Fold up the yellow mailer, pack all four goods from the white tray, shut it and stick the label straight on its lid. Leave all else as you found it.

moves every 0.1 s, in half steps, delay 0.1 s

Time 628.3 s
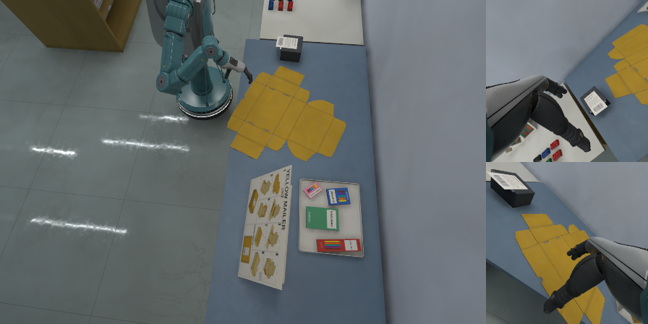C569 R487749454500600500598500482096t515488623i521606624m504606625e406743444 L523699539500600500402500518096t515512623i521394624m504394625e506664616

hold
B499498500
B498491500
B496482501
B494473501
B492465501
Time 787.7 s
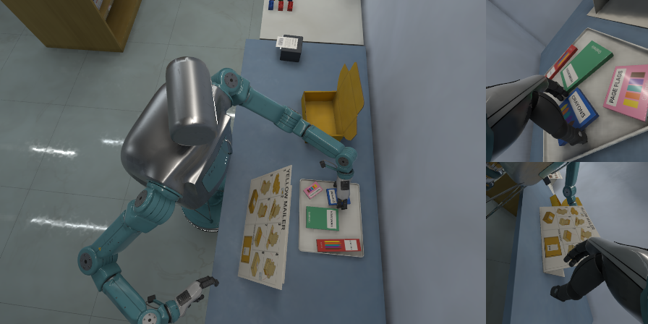C569 R457756225547588497565468569058t515510624i521583625m504583625e369724254 L596783315510599498496502600083t515503624i521404625m504404625e538731385

hold
hold
Lt500496500i500503500m500503500
Lt500490500i500508500m500509500
Lt500496501i500501500m500501500
Lt500490501i500504500m500502500
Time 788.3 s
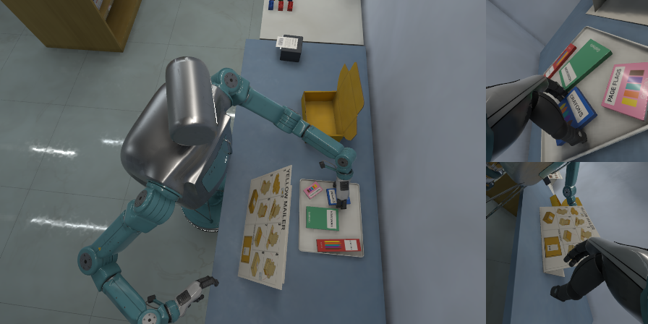C569 R457756225547588497565468569058t515510624i521583625m504583625e369724254 L596783315511599499495502600075t515500624i521409625m504410625e539731385

Lt501483501i500509501m500504500
Lt501477499i500514500m501508499
hold
hold
Lt502479499i500511500m500506500
hold
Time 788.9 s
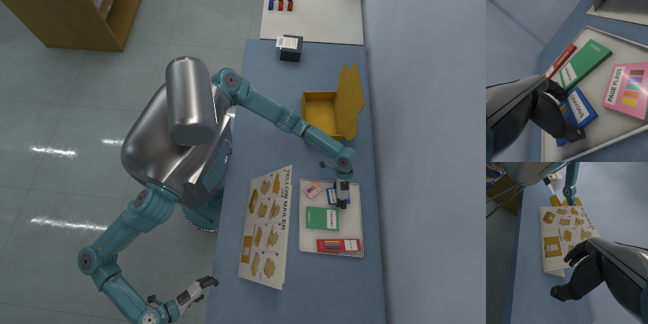C569 R457756225547588497565468569058t515510624i521583625m504583625e369724254 L596783315511599499496502600069t514496624i521412626m504411625e539731385

L500504500
L500486500
L498462500
L500432500
L497418504
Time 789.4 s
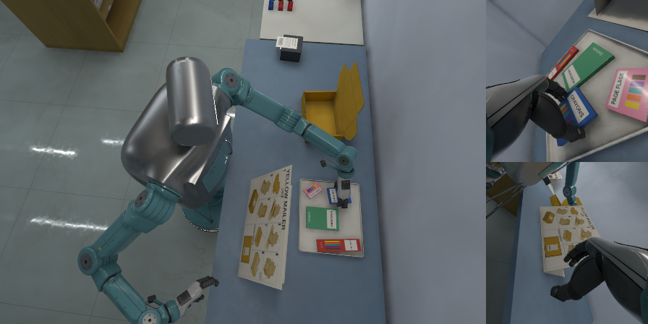C569 R457756225547588497565468569058t515510624i521583625m504583625e369724254 L596775315511599499496502600069t515495624i521412626m504411625e540730387

L489412523500496500500
L477416549502488500500
L462440579502480502500
L451466602502472502500
L451482614502468502500
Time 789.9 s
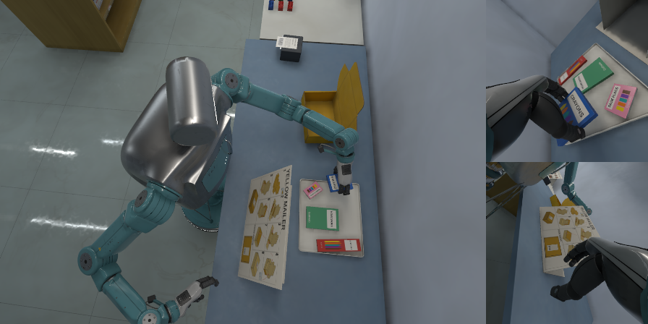C569 R457756225547588497565468569058t515510624i521583625m504583625e369724254 L588758330511599501482501598069t515495624i521411626m504411625e539732405

L457484617502464502500
L469488617502460502500
L483492617500456500500
L495498615500454502500
L506500612500452502500
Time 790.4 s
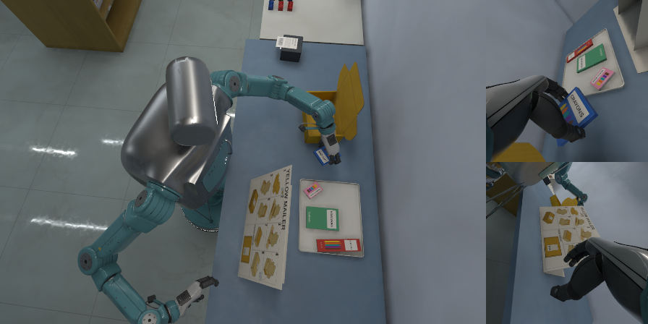C569 R457756225547588497565468569058t515510624i521583625m504583625e369724254 L581755358510599504451501587069t515495624i521411626m504411625e529735429

L512502609502450500500
L514502609502448500500
L514502609500448500500
L517502608500450500500
L517502608502450500500e460490537
